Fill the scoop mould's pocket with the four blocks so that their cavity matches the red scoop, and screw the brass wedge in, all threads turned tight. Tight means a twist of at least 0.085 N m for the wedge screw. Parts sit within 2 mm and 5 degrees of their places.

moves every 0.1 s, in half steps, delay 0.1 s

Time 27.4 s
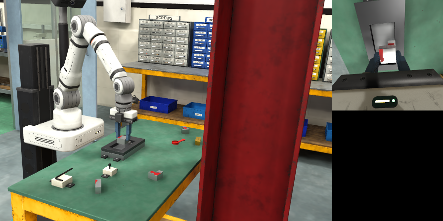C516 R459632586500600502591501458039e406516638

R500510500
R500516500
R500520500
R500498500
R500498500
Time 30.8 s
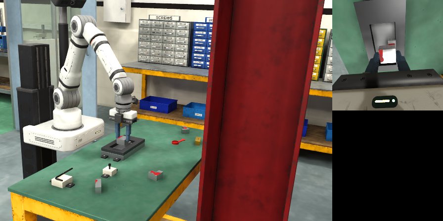C516 R459632586500600501591500458039e406516638

R502520500
R500498500500500500500
R502498500
hold
hold
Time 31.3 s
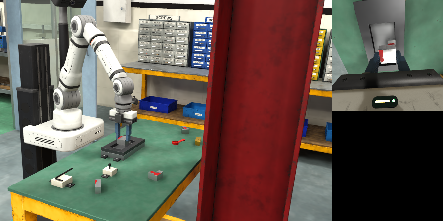C516 R459633586500600501591500458039e406516638

hold
hold
R498496500498500502500
R500494500490500506500
R500492502484500510500
R498494502486500508500
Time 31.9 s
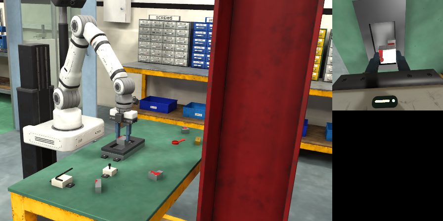C516 R459632586498600497591501458039e407516638

R494500500
R496506498
R498510498
R500512500
R500516500
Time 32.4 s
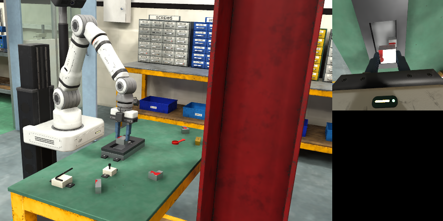C516 R458632586496600493591501458039e407516640

R502500500500500500500
R502498500
hold
R498498500
hold
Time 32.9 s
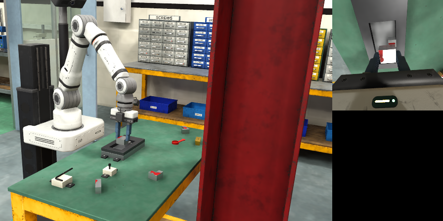C516 R458632586496600493591501458039e407516640

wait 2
R500496500
R500492498498500502500
R498492496
R498494492
R498498488
R498502490
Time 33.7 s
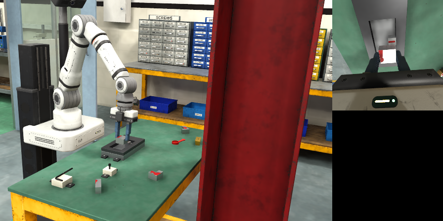C516 R458632584495600492591501458039e407516640

R498504494
R498506498
R500508500
R500510500
R500508500
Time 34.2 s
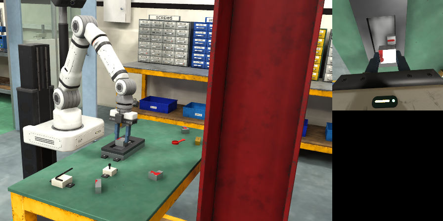C516 R458634583495600492591501458039e407516639

R500508500
R500508502
R502510502
R504508502
R504508500
